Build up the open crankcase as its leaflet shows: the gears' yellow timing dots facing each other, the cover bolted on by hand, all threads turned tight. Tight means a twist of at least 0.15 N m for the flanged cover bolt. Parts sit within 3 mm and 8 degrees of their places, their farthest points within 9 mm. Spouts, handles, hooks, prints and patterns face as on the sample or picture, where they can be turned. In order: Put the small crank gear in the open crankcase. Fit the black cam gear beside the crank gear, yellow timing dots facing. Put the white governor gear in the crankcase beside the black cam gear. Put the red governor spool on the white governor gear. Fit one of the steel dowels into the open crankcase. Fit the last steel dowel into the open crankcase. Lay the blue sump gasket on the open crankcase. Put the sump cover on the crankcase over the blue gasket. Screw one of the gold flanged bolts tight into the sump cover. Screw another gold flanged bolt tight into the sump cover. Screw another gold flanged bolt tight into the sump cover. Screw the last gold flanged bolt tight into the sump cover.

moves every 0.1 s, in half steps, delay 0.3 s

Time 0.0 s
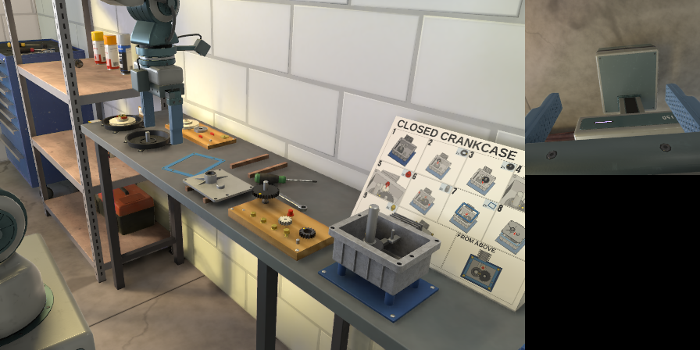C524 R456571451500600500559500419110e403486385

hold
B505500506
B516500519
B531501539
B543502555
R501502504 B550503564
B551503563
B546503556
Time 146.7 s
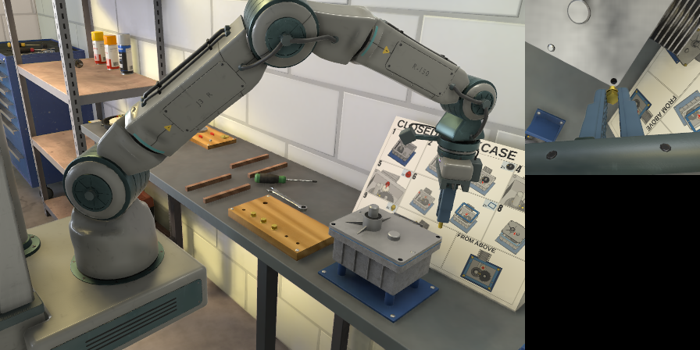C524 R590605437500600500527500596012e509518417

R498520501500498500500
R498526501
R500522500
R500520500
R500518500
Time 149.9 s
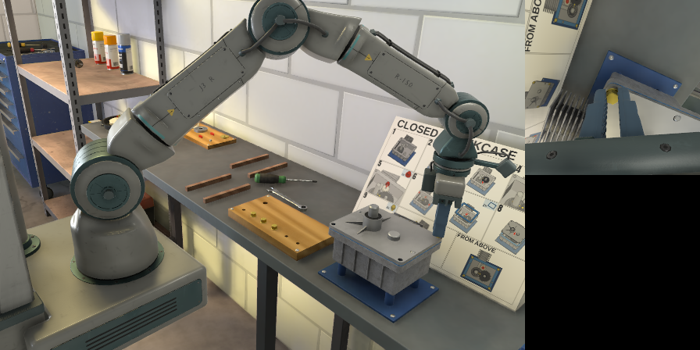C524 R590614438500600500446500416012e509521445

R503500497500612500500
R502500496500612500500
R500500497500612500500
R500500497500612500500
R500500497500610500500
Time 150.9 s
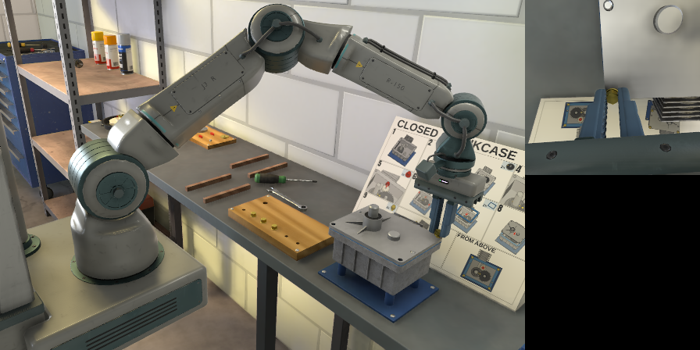C524 R590614438500600500448500585012e509529460

hold
R500500497500498500510
hold
hold
hold
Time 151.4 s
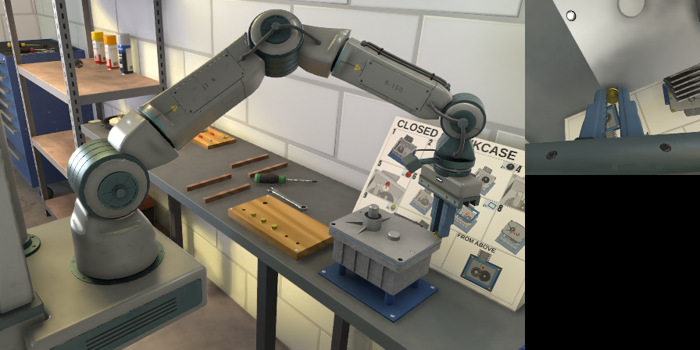C524 R590614438500600500467500594013e509530460

R500500500500492500500
R500500500500456500500
R500498500500416500500
R498498501500394500500
R500500500500390500500
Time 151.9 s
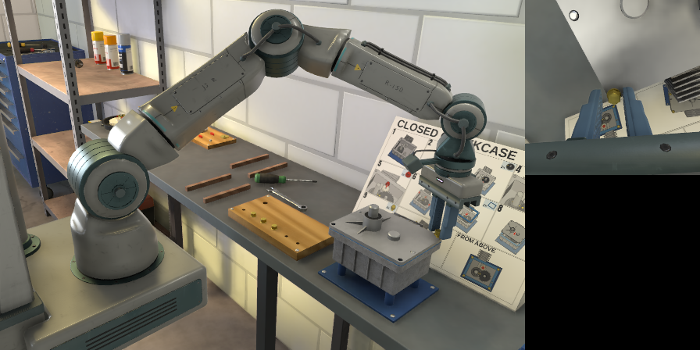C524 R590614437500600500461500592022e509529459

R500500500500390500500
R500500500500390500500
R500500500500390500500
R498500501500390500500
R500498500500390500500
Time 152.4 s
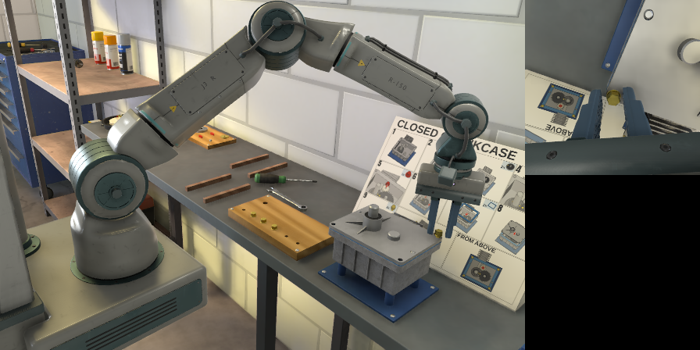C524 R590614437500600500402500521022e509525452

R500500500500390500500
R500500500500390500500
R500500500500390500500
R500500500500390500500e501494476
R500498500500390500500
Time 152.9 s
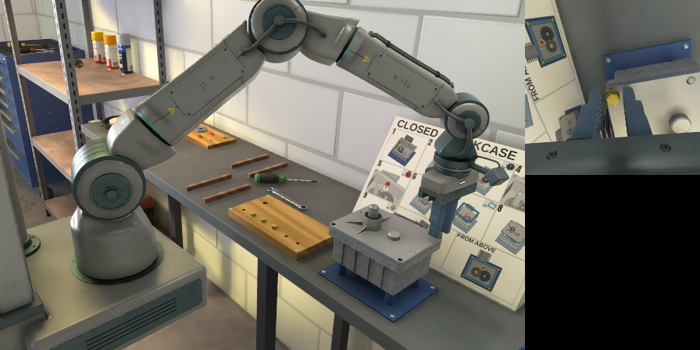C524 R590614437500600500430500428022e509521444

R500498500500390500500
R500500500500390500500
R500502500500390500500
R500500500500390500500
R499498498500390500500
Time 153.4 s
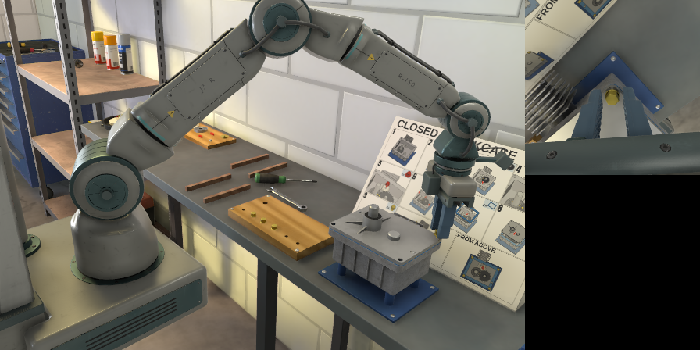C524 R590613437500600500523500403022e509519437

R500498500500390500500
R500500500500390500500
R500500500500390500500
R500500500500390500500
R500500500500390500500
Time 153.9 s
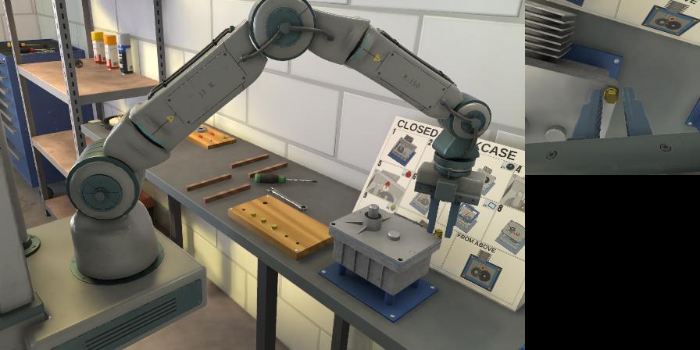C524 R590614437500600500595500468022e510519428

R500500500500390500500
R500500500500398500500
R500500500500434500500
hold
hold
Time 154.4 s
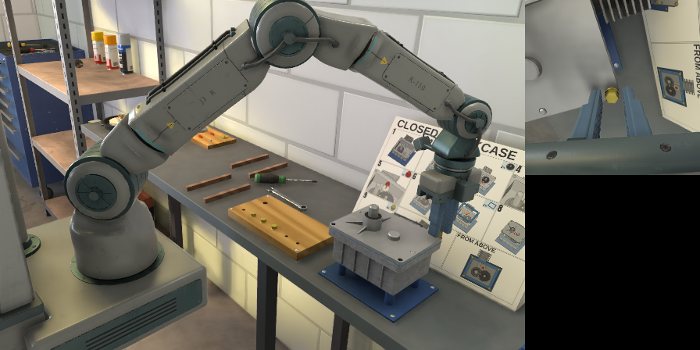C524 R590614437500600500578500562022e510520421

R498500501500500500487
hold
R500500500
hold
R500500500500508500500
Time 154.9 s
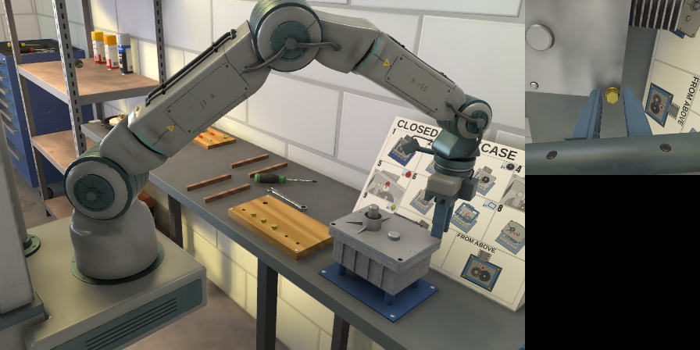C524 R590614437500600500564500577012e511520420

R500500500500546500496
R500500500500586500500
R500500500500606500500
R500500500500610500500
R500500500500610500500
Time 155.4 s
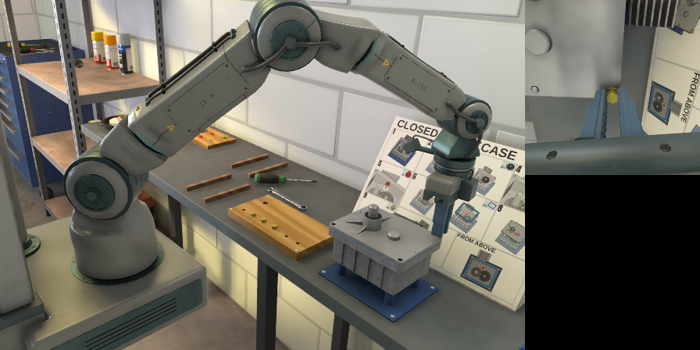C524 R590614437500600500579500561012e510519422

R501500502500610500500
R501500502500610500500
R501500502500610500500
R503500500500610500500
R503500500500610500500
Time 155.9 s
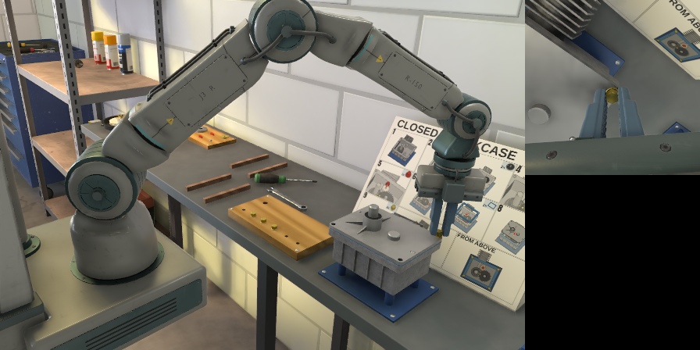C524 R590614437500600500594500466012e510519430

R503500500500610500500e498504538
R503500500500610500500
R503500500500610500500
R503500500500610500500
R504500499500610500500
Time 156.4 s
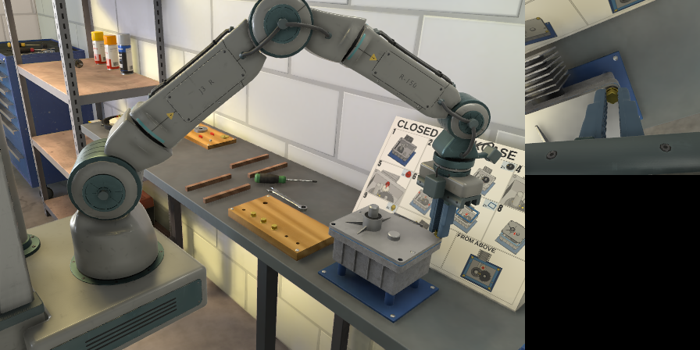C524 R589614437500600500521500402012e509520439

R503500497500610500500
R503500497500610500500
R503500497500610500500
R503500497500610500500
R503500497500610500500
